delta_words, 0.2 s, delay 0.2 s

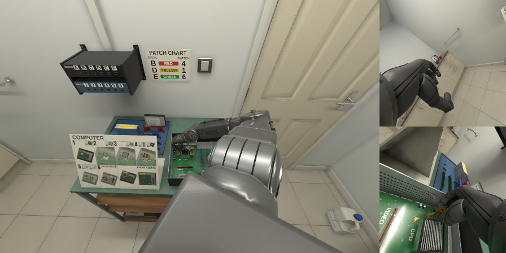R -69 693 489, -1 100 -1, -93 -1 36, 11, tips 11 28 104, 20 52 105, 5 51 105, -8 34 53, -17 33 48. L -564 395 -104, -40 91 14, 71 40 -58, 28, tips 13 -11 91, 13 -67 92, 5 -36 62, -8 -34 55, -18 -33 50. Base. Head -60 46. Camera 773, 0 72 70, 100 0 0

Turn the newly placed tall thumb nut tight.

R up 1 away 1 cw 43 tipleft 1 close 11t504512496i499495499m500496498r500500497l500500497 L right 1 up 1 open 1t499501500i500500500m500500500l500500500 B500500500 E501500
